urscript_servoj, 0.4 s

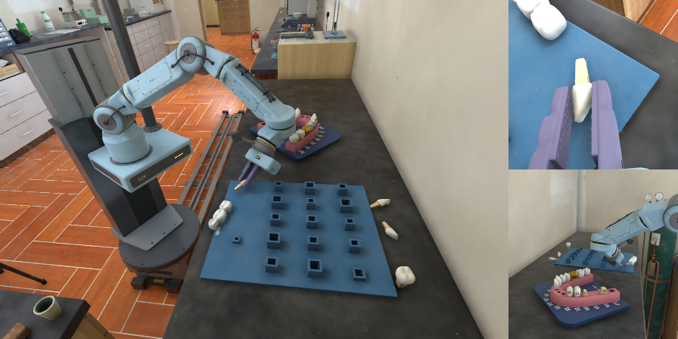R joints -32 57 -29 73 -51 91 -77, 638 38 37, -13 -77 -62, -96 26 -12, 16. Torso joints 450. Camera 1017 -368 491, -51 61 -61, 79 61 -6
servoj([-0.5664, 0.9904, -0.5135, 1.2786, -0.8865, 1.5847, -1.3493])
rq_move(198)
set_torso([0.450])

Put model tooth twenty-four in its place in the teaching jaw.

servoj([-0.5836, 0.9738, -0.5775, 1.2357, -0.7401, 1.4942, -0.8182])
rq_move(254)
